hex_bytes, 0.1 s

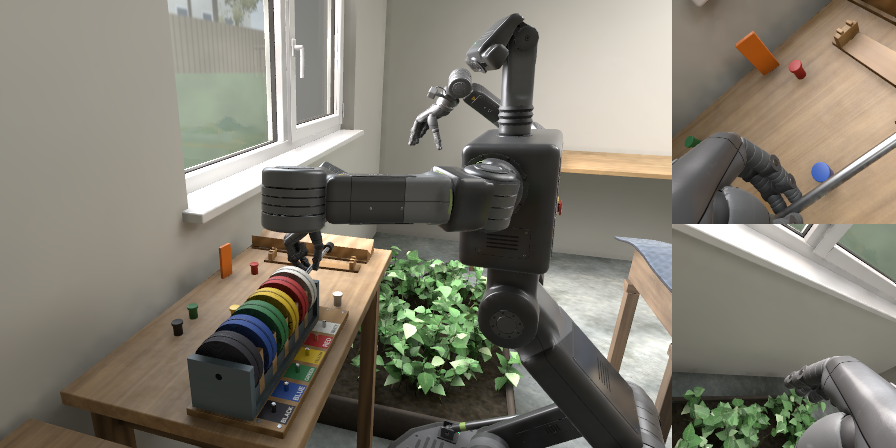R 299 230 1480, 0 100 0, -62 1 78, 96, tips 15 -12 123, 21 106 124, 4 106 125, -13 107 122, -28 104 102. L -55 441 965, 22 97 -5, 92 -23 -31, 5, tips 16 -37 124, 24 -56 125, 5 -56 125, -10 -42 57, -21 -39 54. Base. Camera 534, 0 33 94, 100 -1 0

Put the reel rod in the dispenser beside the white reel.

804803801800800800000800800800800800800800800800800800800800800800766800802800800800FFF800800800800800800800800800800800800800800800800800800
